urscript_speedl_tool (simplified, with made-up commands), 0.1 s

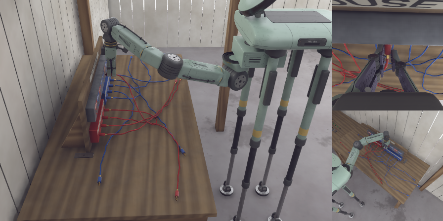R -270 758 1481, -5 100 0, -7 0 100, 12. Base. Camera 938, 1 56 83, 100 -1 0

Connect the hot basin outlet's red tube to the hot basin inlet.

speedl(in_tool([0.031, 0.002, 0.004, 0.00, 0.06, -0.01]), a=5)
rq_move(255)
set_base([-0.004, 0.001, 0.00])
